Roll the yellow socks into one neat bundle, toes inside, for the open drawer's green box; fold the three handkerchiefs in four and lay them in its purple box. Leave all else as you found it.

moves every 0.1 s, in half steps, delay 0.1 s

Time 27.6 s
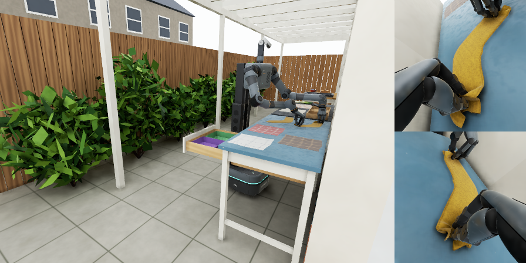C517 R740619714500600500599500490000t517536625i524551625m506551625r487548621e630563690 L802618738500600500536500593000t516465625i524448625m506449626r487452621e740560806

R500490500t501516495i499492497m500498498 L499492502t503478493i499510496m500504497
R499476502t502521493i499489496m500497497 L499476502t503478492i499511495
R493452506t503521492i499488495m500495497 L492452508m500506497
R484434513t503520493 L484432517
R470430524 L472430529e480518533
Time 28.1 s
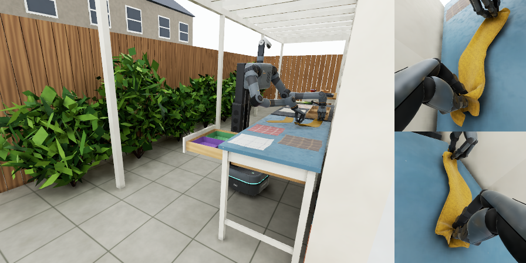C517 R738609715500600500599500490000t516538624i524552625m506552625r487547621e628562688 L800608740500600500535500593000t516462624i524447625m506447626r487453621e739561810

R461438531 L461438540
R461450529 L462452538
R468464523e486494492 L470464530501502503500
R482482512 L484482517
L496498505
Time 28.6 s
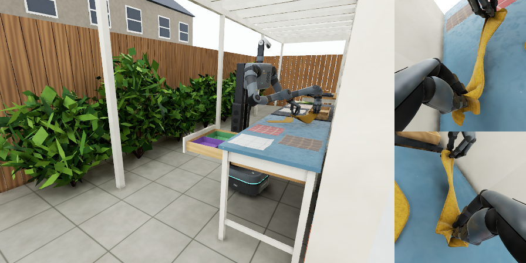C517 R729596721500600500599500490000t516539624i524552625m506552625r487547621e624561686 L792595749500600500536500593000t516462624i524447625m506447626r487453621e733565819

hold
hold
hold
hold
hold
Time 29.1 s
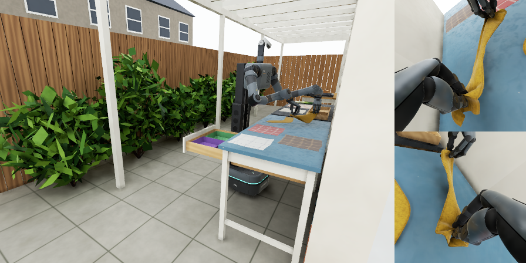C517 R729596721500600500599500490000t516539624i524552625m506552625r487547621e624561686 L792596748500600500536500593000t516462624i524447625m506447626r487453621e733565819

R498502499
hold
hold
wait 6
R481502509500496500500 L479502513498496499500
R460502522500494500500 L455502529498494499500
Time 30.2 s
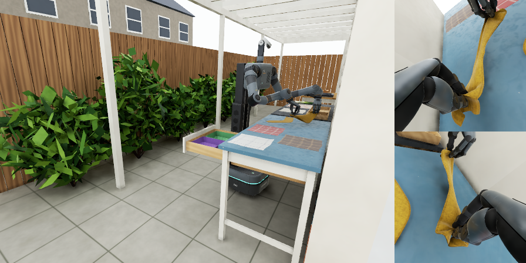C517 R727597722500600500600500492000t516539624i524552625m506552625r487547621e622561686 L789596750500600500534500594000t516462624i524447625m506447626r487453621e731566820

R440502533501494498500 L434500543500494500500
R426500540501494498500 L421500551500494500500
R423502543500492500500 L418502554499492502500e416520549
R425506542500492500500 L419504552499492502500
R430514542500494500500 L421508553499494502500
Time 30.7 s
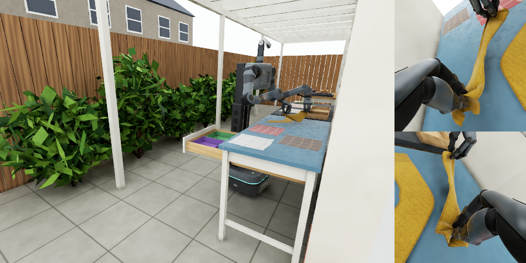C517 R709597732501600500600499498000t516539624i524552625m506552625r487547621e606560688 L770596763500600499528501596000t516462624i524447625m506447626r487453621e710572833

R435526546500494500500 L424516556499494502500
R444540550500492500500 L432532558499492502500
R455550550500492500500e465500520 L442548560500492500500e410488538
R464558548500494500500e476502520 L454560556500494500500
R472560545500494500500e481506524 L465564550501494503500
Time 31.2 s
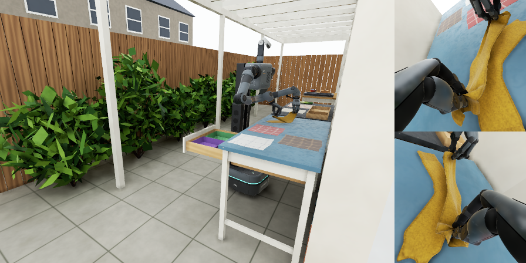C517 R694607745501600500600499504000t516539624i524552625m506552625r487547621e594560694 L752605778500600498521502598000t516462624i524447625m506447626r487453621e685569845

R478550536 L476558542501496503500
R484538528 L481546533e475482528
R489528521 L485532524e488482534
R491522516i499488496m500495498r500501500 L489522519t503480493i499512496r500499500e493484527
R492514509t502509496i500497498m500503499r499508501 L494516513500500500500t502490496i500503498m500499498r499492501e497492516
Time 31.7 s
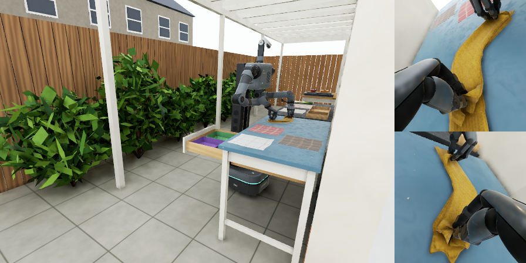C517 R690617752501600500600499506000t516539624i524552625m506552625r487547621e591562699 L747616786499600498519502598000t516462624i524447625m506447626r487453621e678564851

R493512501t501490500i501514501m500514501r498520502 L499512506t501509499i501486501m500489499r498478501
R494510498t501477500i502525500m500525500r497530502 L503510503t501523500i502478500m500479500r497471500
R494510499t501473500i502525499m500522500r498521500 L505508504t501526500i503472500m500481500
R494506499t500482499m500515499r499510498 L504506506t500518500i502484499m500486500r499489499
R494504499t500492499i501509499r499505498 L502504505m500490499r500495499
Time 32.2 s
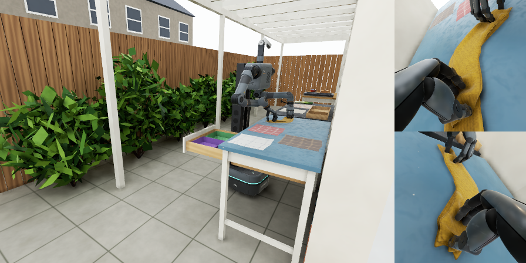C517 R688619752501600500600499506044t517516624i526576625m506576624r485575622e590561700 L748618788500600498519502598044t517484624i526421626m506426625r485423622e678564852

R496502500m500504500 L502504505i500498499m500493500
R496502500t500500501i500503500 L502504505i500499499m500494500
R494502499t500501500 L504502506i500500499
R494502499t500501500i500499500m500500501 L504502506i500501500
R494504499m500499500 L502502505
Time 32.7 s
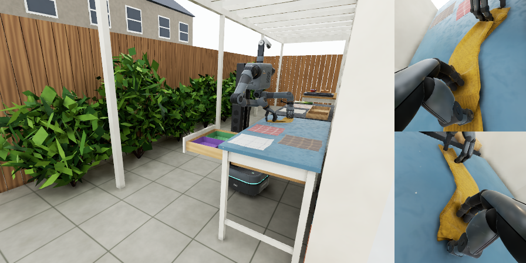C517 R686619752501600500600499506049t517515624i527581624m506580625r485579621e588560700 L748618789499600498519502598050t517486624i527420624m506419624r485421621e678564853

R494504499i500498500 L502502505
R494502499 L503502503t500496499i500501500r500504500
R494502499 L503504503t500492499i500503500m500502500
R496504500 L504502506t500491499i500504500m500503500
R496502500 L504502506r500502500
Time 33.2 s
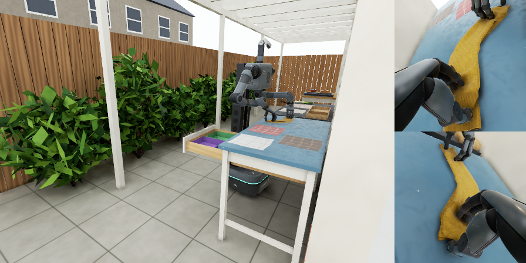C517 R685619752501600500600499506048t517515624i527580624m506579624r485579621e587560700 L749618791499600498519502598041t517479623i526423625m506420624r485425621e679564853

Lt500498500m500503500r500502500
Ri500499500m500499500 Li500502500r500503500
Lt500501501i500501500m500502500
Lr500502500
Lr500502500
R500500500t500497500i500503500m500503500r500503500 L500500500t500501500m500501500
R500486500 L500492500t500503500i500499500r500498500
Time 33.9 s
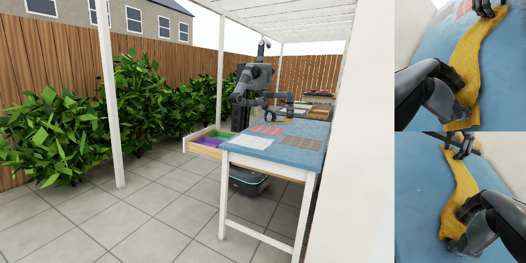C517 R684618752501600500600499506050t517514624i527580624m506580624r484580621e586559700 L749618791499600498519502598038t517479624i526425625m506422624r485429621e679564854

R499468497501502498500t500497500m500503500r500503500 L500478500t500506500i500496500m500498500r499493500
R496448483501512498500 L500460500500502500500t500508500i501495500m500496500r499490500
R492438462500522500500 L503446499
R488456436500528500500e471468486 L509442493500504500500i500497500
R484482415498528499500 L520444489t500502500e532506496
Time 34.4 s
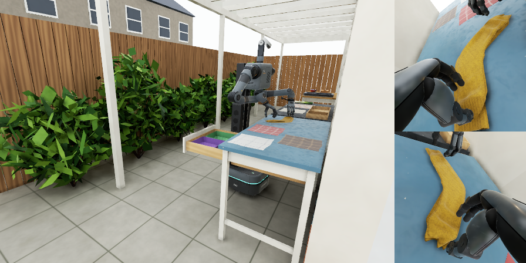C517 R683605741503600500599497489054t517512624i527582624m506582624r484582621e581555698 L751604791500600498521501598051t517487624i527420625m506419624r484419621e681563856

R483496403498528499500 L533452484502504501500e546512489
R483500403498528499500 L544460480
R482502405498528499500 L550468476500502500500
R484504406498530499500 L553474477500504500500
R484504406498530499500 L554476475
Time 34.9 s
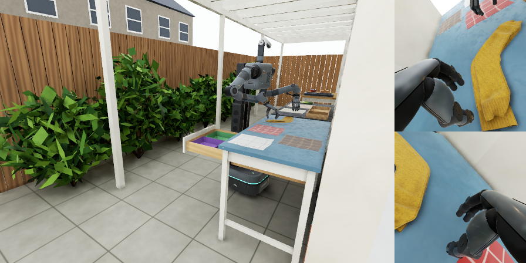C517 R678605715503600499593496462054t517512624i527582624m506582624r484582621e573541692 L763594785500600499525501597052t517487624i527419625m506419624r484419621e697566852

R482504405498528499500 L554478475500502500500
R481502403498528499500e487454479 L555478473501504498500
R482502405498528499500 L552478475
R486502420498528499500 L545482480500502500500
R488502441498526499500 L535486485500504500500
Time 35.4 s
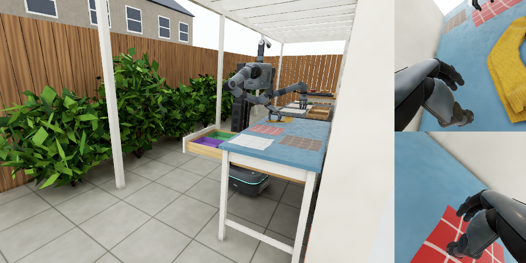C517 R674605690504600497580495440054t517512624i527582624m506582624r484582621e569531688 L777588779499600500527500596052t517487624i527419625m506419624r484419621e714565846

R492502468498516499500 L518492493
R498502490 L505498498
hold
hold
R500502500500500500500 B500500501
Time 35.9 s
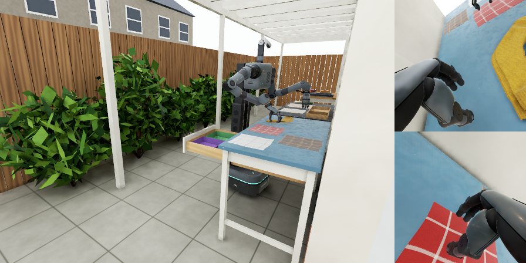C517 R674605688504600497577495436054t517512624i527582624m506582624r484582621e569531688 L778587778500600500528500596052t517487624i527419625m506419624r484419621e717565845

B497500506
B492500516
B487500529
R498500504 L498500506 B482499541
R500500504 L498502506 B478499551
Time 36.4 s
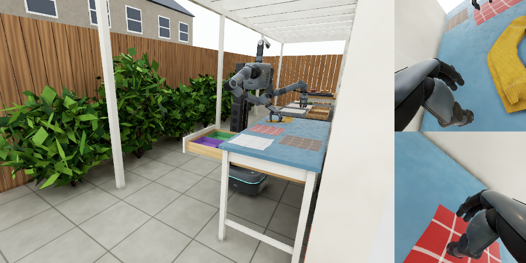C517 R677605694504600497581495442054t517512624i527582624m506582624r484582621e572531686 L775587792500600500521500598052t517487624i527419625m506419624r484419621e708565854

B474499559
L499502502 B470498565
B467498571
L497500503 B466497575
R499502502 L497500501500498500500 B465497576
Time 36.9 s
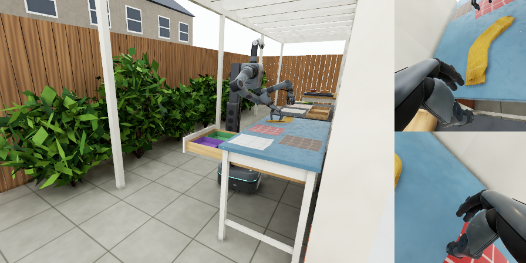C517 R686605715505600498593495464054t517512624i527582624m506582624r484582621e586531681 L755587835500600500495500600052t517487624i527419625m506419624r484419621e675565877

B465497577
B466497573
B467497571
B469498565
B473498558
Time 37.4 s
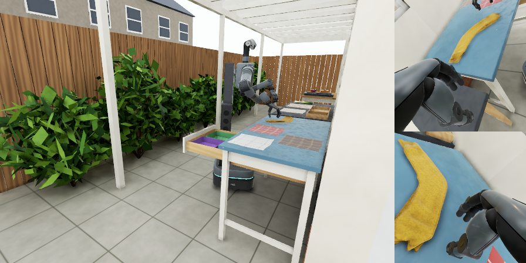C517 R688605740505600499600495492054t517512624i527582624m506582624r484582621e602531679 L721587874500600500467500594052t517487624i527419625m506419624r484419621e632565892

B477498550
B481499542
R501504498 B485499530
L503502497 B490499520
R501502498 B496499510
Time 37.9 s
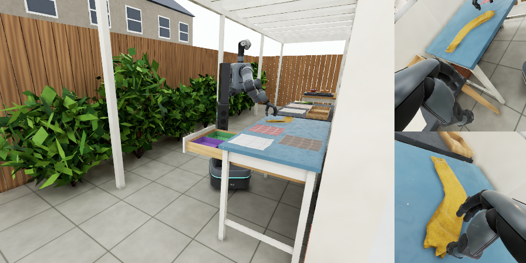C517 R686605752505600500600495507054t517512624i527582624m506582624r484582621e610531680 L699587889500600500453500588052t517487624i527419625m506419624r484419621e609565895

R502502496 L503502497500502500500
hold
hold
hold
L497502501
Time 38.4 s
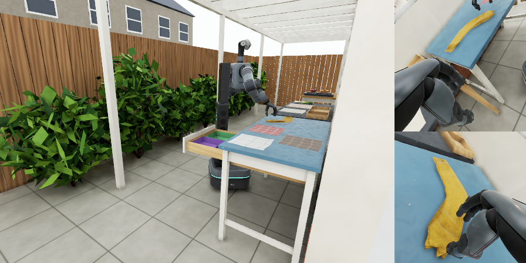C517 R686605752505600500600495507054t517512624i527582624m506582624r484582621e610531679 L699587889500600500454500589052t517487624i527419625m506419624r484419621e609565895

hold
hold
hold
hold
R494516504 B500500500
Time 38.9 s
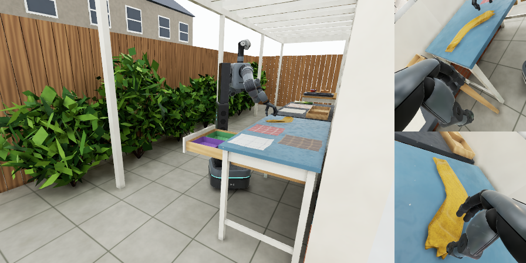C517 R686605752505600500600495507054t517512624i527582624m506582624r484582621e610531679 L699587890500600500454500589052t517487624i527419625m506419624r484419621e608565895

R490532509
R492544508
R497552501
R500546500
R500536500
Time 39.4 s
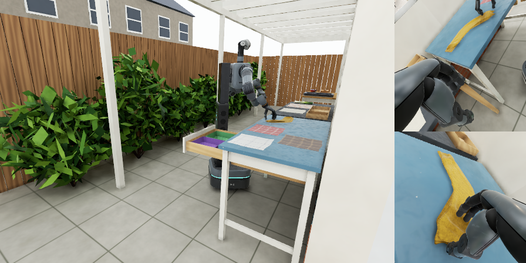C517 R685616753505600500600495507054t517512624i527582624m506582624r484582621e608538683 L699587890500600500454500589052t517487624i527419625m506419624r484419621e608565895

R500526500
R500520500
R500512500
hold
hold
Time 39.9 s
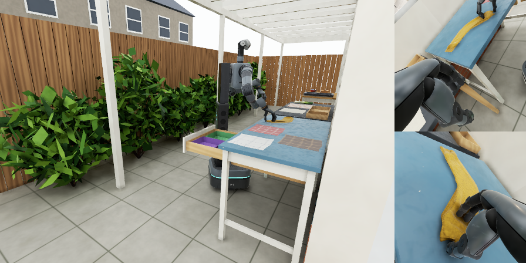C517 R685619753505600500600495507054t517511623i527582624m506582624r484582621e607540684 L699587890500600500454500589052t517487624i527419625m506419624r484419621e608565895

hold
Rt500504500i500497500m500498500r500497500
R500506500t500506500i500495500m500496500r500495500
R503506499
Ri500495500m500495500r500495500
R503506499t500504500i500495500m500496500r500495500
R503506499t500504500m500496500r500495500
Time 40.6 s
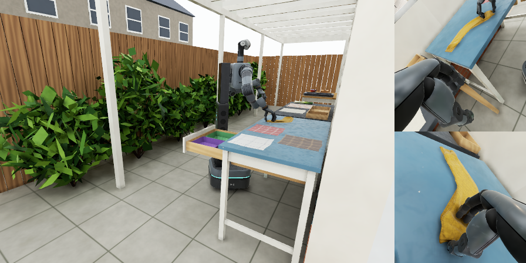C517 R686619753505600500600495507044t516516624i526576625m506576624r485575621e608540684 L699587890500600500454500589052t517487624i527419625m506419624r484419621e608565895

R503506499t500504500i500495500m500496500r500495500
Rt500504500i500495500m500496500r500495500
R501506498t501505500m500496501r500495500
R503506499i500495500m500496501r500495500
Rt500505500i500495500m500496500r500495500
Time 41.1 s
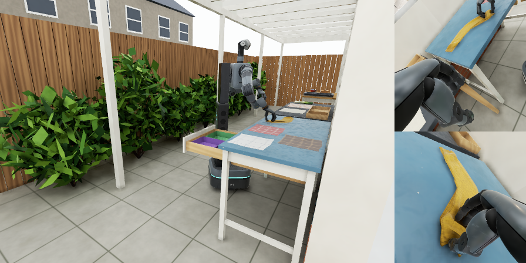C517 R687619753506600500600494507034t517521624i526571625m506571625r486568621e608540685 L699587890500600500454500589052t517487624i527419625m506419624r484419621e608565895

R501506498t500504500i500495500m500495500r500495500
R501506498t500505500i500495500m500495500r500495500
R501506498t500505500i500495500r500495500
Rt500505500i500495500m500495500r500495500
R501506498t500505500i499494500m500495500r500495500
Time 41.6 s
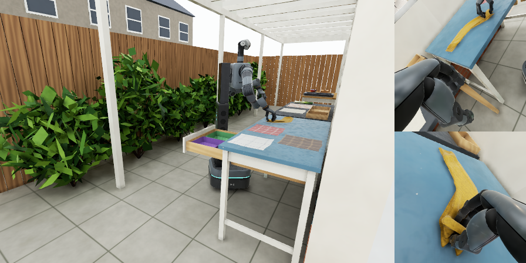C517 R687619753506600500600494507022t517527624i525565625m506565624r486561621e609541685 L699587890500600500454500589052t517487624i527419625m506419624r484419621e608565895

Rt500505500i499494500m500495500r500495500
R501506498t500505500i499494500m500495500r500495500e508496497
Rt500505500i499493500m500495500r500495500
R501506498t500505500i499493499m500495500r500495500
Rt500506500i499493499m500495500r500495500
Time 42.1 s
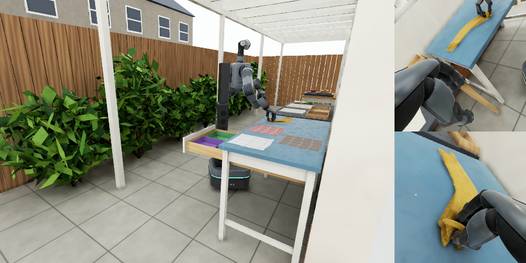C517 R688619753506600500600494507006t517534624i524556625m506557624r487553621e610540684 L699587890500600500454500589052t517487624i527419625m506419624r484419621e608565895

R501500498498500504500t500506500i499493499m500495500r500494500
R513478499499500513500t500506500m500495500
R528458501499500523500t500508499i499494499m500495500
R542450503499500528500t500504499i499494499m500494500
R550452504498500530500m500493499
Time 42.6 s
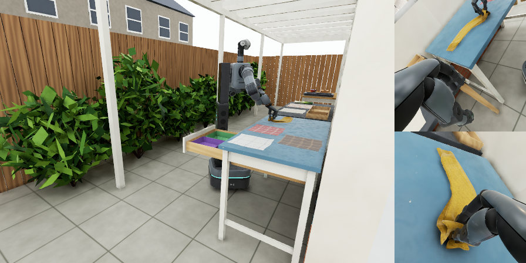C517 R695610754489599499599511507002t517534625i524552626m506553626r487548621e620537682 L699587890500600500454500589052t517487624i527419625m506419624r484419621e608565895

R557458505498500530500t501514496i499493497m500496497
R560468506499498528500t502524492i499490496m500495496
R565480506499500528500t503531489i499487495m500493496
R567490505499500528500m500492496
R567502507499500528500
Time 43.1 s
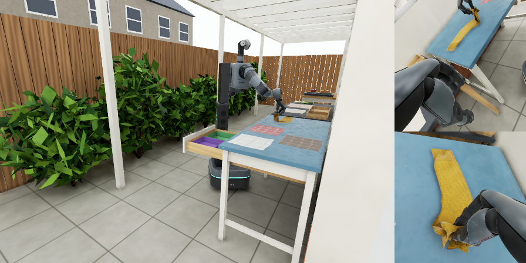C517 R711603755463593497593537507000t515535625i524551625m506553626r487547621e642538687 L699587890500600500454500589052t517487624i527419625m506419624r484419621e608565895

R565514506499500528500e580508541
R559526506499500528500
R552536505497500527500
R542544503497500527500
R533546503499500523500
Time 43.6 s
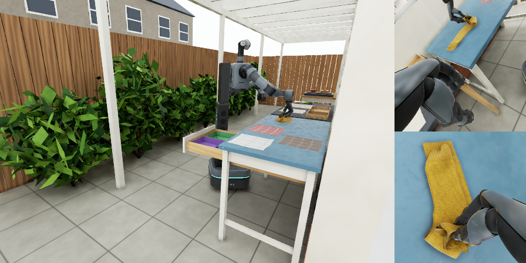C517 R725611757439579495579561506000t515536625i524551625m506553626r487547621e662542702 L699587890500600500454500589052t517487624i527419625m506419624r484419621e608565895

R517530501500500515500t503518494i500495498m500498498r499507501
R504512500t502499498i501511501m500511500r499516501
Rt502485499i502521500m500518499r498523500
Rt502481499i502520499m500517499r499516499
Rt501482500i501516499m500512499r499508499
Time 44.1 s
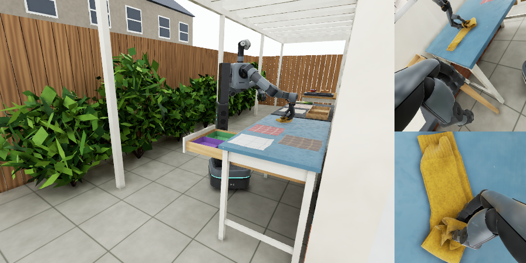C517 R726613757435576495576565506025t517526624i525567625m506569625r486568621e666543706 L699587890500600500454500589052t517487624i527419625m506419624r484419621e608565895

Rt500493500i501507500r499506499
Ri500502500
hold
Rr500502500
R500500500t500499500i500501500m500502500r500503500
R500492500t500495500i500505500m500505500r500506500
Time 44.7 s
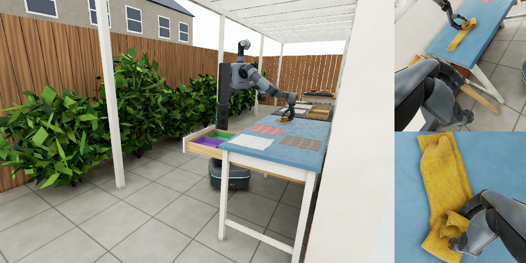C517 R726613757436576495576565506038t517519624i526574625m506574624r485574621e665543706 L699587890500600500454500589052t517487624i527419625m506419624r484419621e608565895

R498482499500500496500
R490466498501500477500
R480454496502500455500
R463454495502500444500
R450462494503500442500
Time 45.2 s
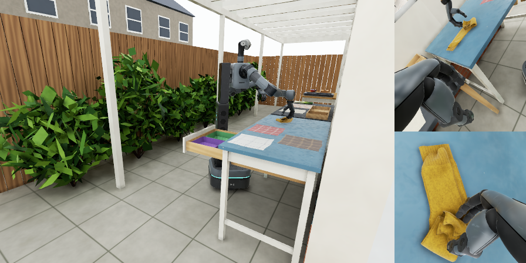C517 R723604756460592496592540506048t517515624i526579625m506579624r485579621e653540694 L699587890500600500454500589052t517487624i527419625m506419624r484419621e608565895

R443474495505500443500
R443480495505500443500
R450486496505500443500
R458490497503500447500
R474496500501500468500
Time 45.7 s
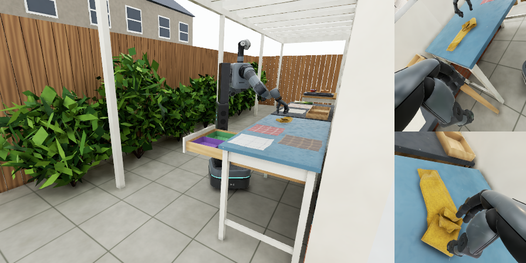C517 R711598755512599501599488507048t517515624i526579625m506579624r484579621e625538683 L699587890500600500454500589052t517487624i527419625m506419624r484419621e608565895

R491502501500500489500
R502506501501500498500
hold
hold
R493524495500498500500t500504500i500497500m500497500r500498500
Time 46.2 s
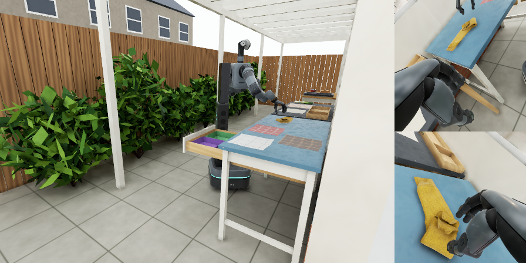C517 R710598755517598501598483507048t517515624i526579625m506579624r484579621e622538683 L699587890500600500454500589052t517487624i527419625m506419624r484419621e608565895

R491546490t500505500i500498500m500499500r500496500e490504502
R493564491500498500500t500510499i500495500m500498500
R494572493t500501500i500499500
R495566496500498500500i500499500m500498500
R498552499
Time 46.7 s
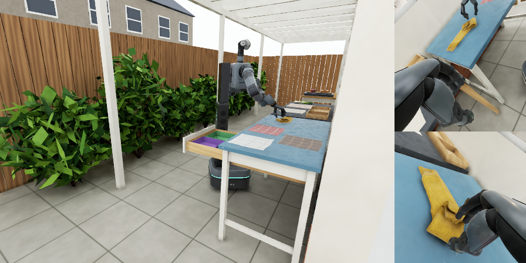C517 R708612753517599501598483509038t517521623i526575625m506577624r485576621e619544686 L699587890500600500454500589052t517487624i527419625m506419624r484419621e608565895

R499538502
R500528500t500503500i500497500m500498500r500498500
R500516500t500505500i499494500m500495500r500496500
R501514498r500496500
R505514498500500500500t500505500i499494500m500495500r500496500
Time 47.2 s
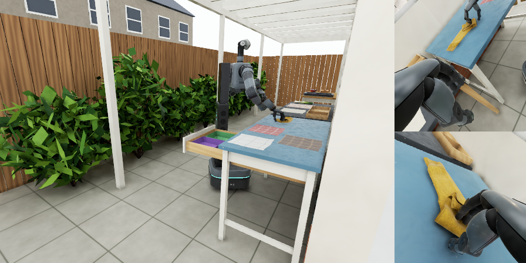C517 R708618753517598501598483509036t516520624i526572625m506573624r485573621e618546688 L699587890500600500454501589052t517487624i527419625m506419624r484419621e608565895

Rt501505500i499494500m500495500r500496500
R506514496500500500500t501506500i499494500m500495500r500496500
R506514496i499493499m500495500r500496500
R506514496t501507499i499493499m500495500r500496500
R505514498t501507499i499493499m500495500r500496500
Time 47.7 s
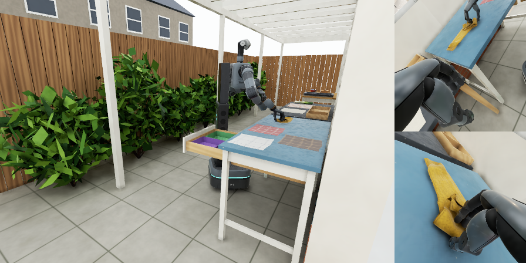C517 R709618753517599502598483510027t516522624i525564625m506566624r486567620e619546688 L699587890500600500454501589052t517487624i527419625m506419624r484419621e608565895

R505514498m500495500r500496500
R505512498t500505500i500495500m500496500r500496500
R503512497i500495500m500496500r500496500
Rt500504500i500496500m500496500r500496500
R501512498t500505500i500495500m500496501r500496500
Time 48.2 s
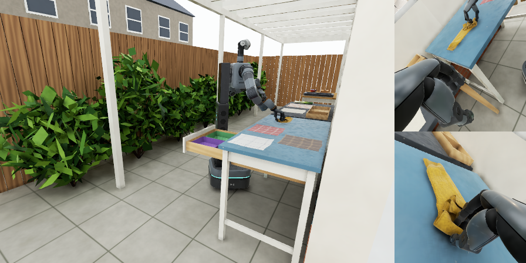C517 R710618753518598502598482510014t517528624i524557625m506559624r486561621e619547688 L699587890500600500454500589052t517487624i527419625m506419624r484419621e608565895

R505508498498498504500t500505500i499494500m500496501r500496500
R516486503497486516500t500505500m500496500r500496500e553464477
R528464510496472531500t500506500i499494499m500495500r500496500
R540450517493466536500t500507500i499494499m500494500r500496500
R546450524491464537500t500507500r500496500
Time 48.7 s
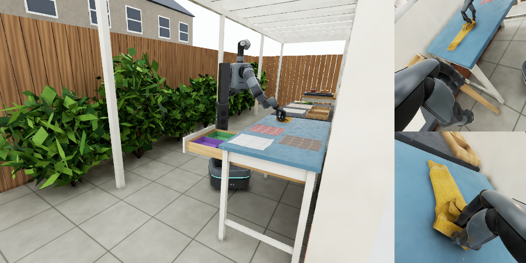C517 R716612756500600500596500527004t516532625i524552625m506553625r487555621e636536684 L699587889500600500454500589052t517487624i527419625m506419624r484419621e608565895

R551458528487464536500t501504499i500497499r500495500
R556468531485464535500t502514496i499493497m500495497r501494500
R558484533483464534500t502523492i499488495m500493496
R557498535481464533500t503529490i499486494m500491496
R551514533480464531500
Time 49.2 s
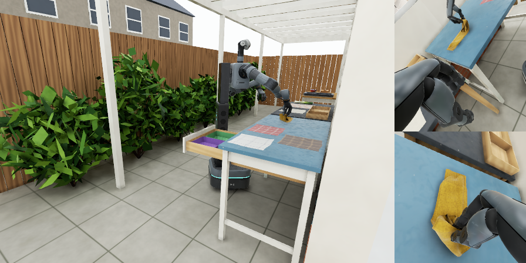C517 R728605763474595482579532552002t516532625i524549624m506551625r487548621e666529696 L699587890500600500454500589052t517487624i527419625m506419624r484419621e608565895

R546528530479464528500m500492496
R536540527476466527500
R528544521475468522500
R517530512484480513500t502519493i500498499m500499497r499506501
Rt501501497i501512501m500514500r499517501
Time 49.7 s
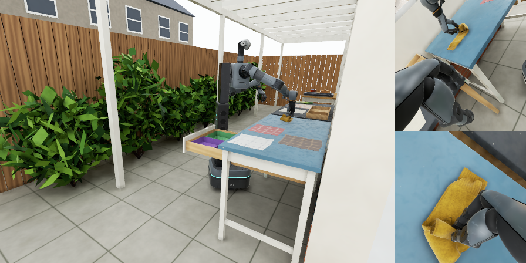C517 R738613769462579452549561562001t516532625i524549624m506551625r487548621e683531721 L699587890500600500454500589052t517487624i527419625m506419624r484419621e608565895

Rt500488499i502522501m500519501r498520501
R497502497501500498500t500484500i502520500m500515500r498520500
Rt500485500i502516499m500513499
Rt500494500m500506499r499507499
Ri500502500
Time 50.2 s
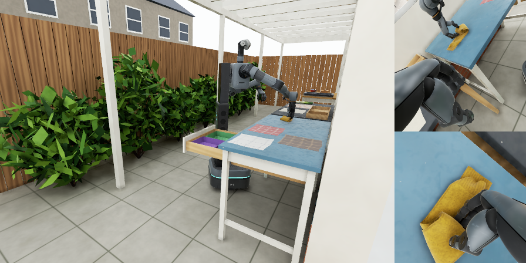C517 R738613769462579451549562562037t517519623i526573625m506573625r485573621e683531721 L699587890500600500454500589052t517487624i527419625m506419624r484419621e608565895

hold
hold
Rt500499500i500502500m500502500r500502500
R500496500t500495500i501505500m500506500r500505500
R499486497503500499500m500505500
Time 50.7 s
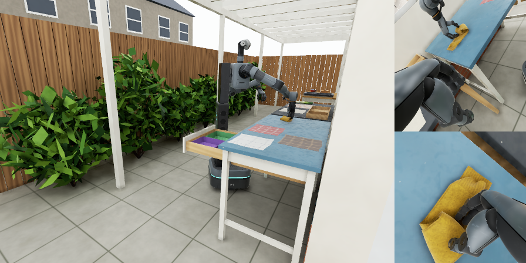C517 R738613769462579451549562562039t516519624i526575625m506574625r485575621e683531721 L699587890500600500454500589052t517487624i527419625m506419624r484419621e608565895

R496474494513508486500
R491464490523516473500
R485460485528518466500
R477464483529520467500
R470472483529520467500
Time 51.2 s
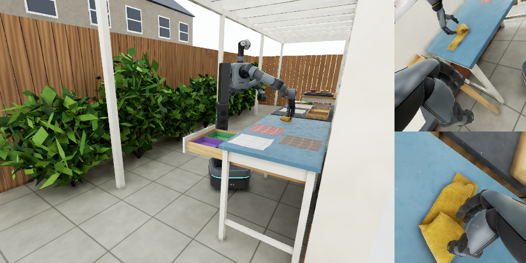C517 R736605767475592470566539564047t516515624i526578625m506579625r485579621e671529701 L699587890500600500454500589052t517487624i527419625m506419624r484419621e608565895

R467478481529520467500
R461484479529520467500
R459488478528518466500
R465490481528518466500
R471494486526518470500
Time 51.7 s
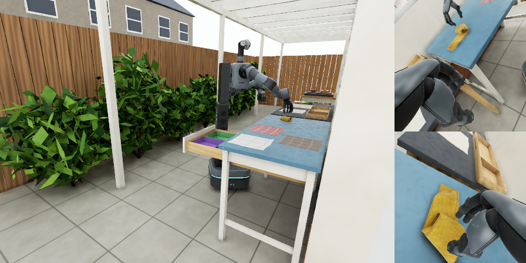C517 R728598763504600499583498556048t516515624i526578625m506579625r485579621e645529684 L699587890500600499454500589052t517487624i527419625m506419624r484419621e608565895

R484500491517512481500
hold
hold
hold
hold
